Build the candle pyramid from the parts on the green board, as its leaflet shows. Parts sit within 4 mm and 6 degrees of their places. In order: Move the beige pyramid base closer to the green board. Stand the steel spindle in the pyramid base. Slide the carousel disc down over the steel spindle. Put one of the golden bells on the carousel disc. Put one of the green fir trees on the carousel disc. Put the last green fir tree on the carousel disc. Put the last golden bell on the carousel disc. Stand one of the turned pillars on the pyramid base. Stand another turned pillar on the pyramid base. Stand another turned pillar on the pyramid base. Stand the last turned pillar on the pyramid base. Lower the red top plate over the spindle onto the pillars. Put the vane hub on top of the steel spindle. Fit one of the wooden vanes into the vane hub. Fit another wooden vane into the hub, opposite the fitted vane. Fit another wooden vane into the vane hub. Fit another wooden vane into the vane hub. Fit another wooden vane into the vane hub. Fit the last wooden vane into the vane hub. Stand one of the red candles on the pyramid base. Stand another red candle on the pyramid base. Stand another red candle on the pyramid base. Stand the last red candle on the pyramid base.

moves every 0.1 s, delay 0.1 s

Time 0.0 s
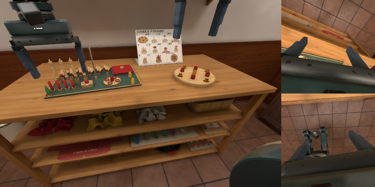C535 R535512338500600499594500534110e586482289 L442534328500600501406500467110e405493263 E480535

hold
R500498500 L500498500
R500494500e500494500 L500494500e500494500
R500489500e500488500 L500489500e500488500
R500485500e501483500 L500484500e499483500
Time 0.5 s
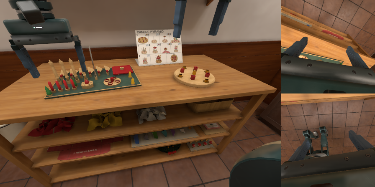C535 R535512338500600499594500534110e586483289 L442534328500600501406500467110e406493263 E480535

R500480500e500480500 L500480500e500480500
R500475500e498478500 L500476500e501478500
R500474500e498478500 L500475500e502478500
R500478500e499479500 L500477500e500479500
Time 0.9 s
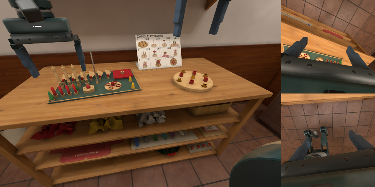C535 R535511338500600500594500534110e586483289 L442533328500600501406500467110e406494263 E480535

R500479500e500479500 L500478500e500480500
R500479500e500480500 L500479500e500480500
R500481500e500480500 L500481500e500480500
R500481500e500480500 L500481500e500480500
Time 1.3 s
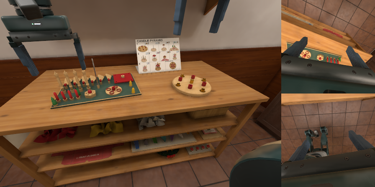C535 R535510338500600499594500534110e586483289 L442532328500600501406500467110e406493263 E480535

R500479500e500480500 L500480500e500480500
R500481500e500481500 L500481500e500480500
R500481500e500481500 L500481500e500480500
R500482500e501481500 L500482500e499481500
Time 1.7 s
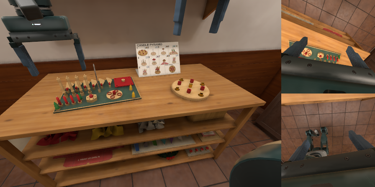C535 R535511338500600499594500534110e586483289 L442532328500600501406500467110e406493263 E480535

R500480500e500480500 L500480500e500481500
R500480500e500480500 L500480500e500480500
R500480500e500480500 L500480500e500479500
R500481500e501480500 L500481500e500480500
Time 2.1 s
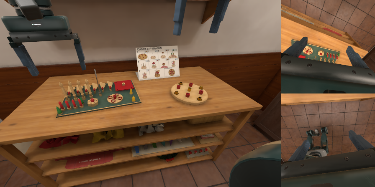C535 R535511338500600499594500534110e586483289 L442532328500600501406500467110e406493263 E480535

R500481500e500480500 L500480500e500480500
R500481500e500480500 L500480500e500481500
R500483500e501481500 L500483500e499481500
R500487500e503483501 L500488500e498483500
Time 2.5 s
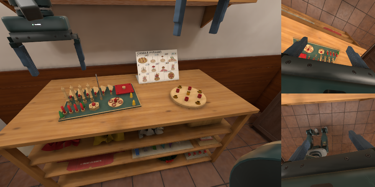C535 R535511338500600499594500534110e586483289 L442532328500600501406500467110e406493263 E480535

R500494500e502491500 L500495500e498491500
hold
hold
hold
